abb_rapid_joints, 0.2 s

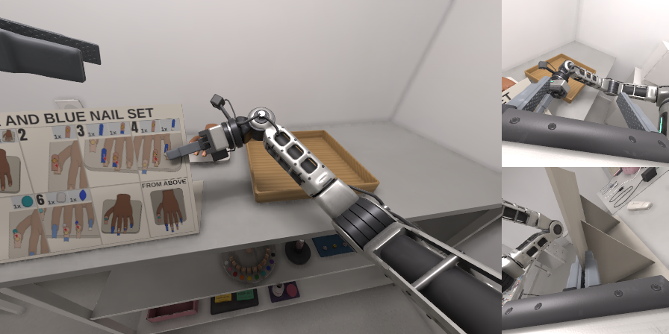R joints 60 -4 -45 70 -74 71 -28, 428 195 172, -34 92 -21, 85 20 -49, 2. L joints 54 63 12 136 -67 77 17, 300 176 365, 53 -79 -31, -83 -56 0, 110. Torso joints 311. Base. Head 3 38. Camera 126 5 377, 79 5 -61, 6 -100 0
T_ROB_R: MoveAbsJ [59.7,-3.9,-44.5,69.8,-74.4,70.7,-27.7], vmax, fine, tool0;
T_ROB_R: g_MoveTo 2.4;
T_ROB_L: MoveAbsJ [54.0,63.3,12.1,135.5,-66.5,77.4,17.5], vmax, fine, tool0;
T_ROB_L: g_MoveTo 110.0;
Set_torso [311.0];
Set_base [0.0,0.0,0.0];
Set_head [3.4,37.7];

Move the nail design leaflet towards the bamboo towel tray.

T_ROB_R: MoveAbsJ [59.5,-4.0,-44.6,69.8,-74.6,70.5,-27.9], vmax, fine, tool0;
T_ROB_R: g_MoveTo 0.0;
T_ROB_L: MoveAbsJ [54.0,63.3,12.1,135.5,-66.5,77.5,17.5], vmax, fine, tool0;
Set_base [-0.2,0.0,0.0];
Set_head [3.4,37.5];
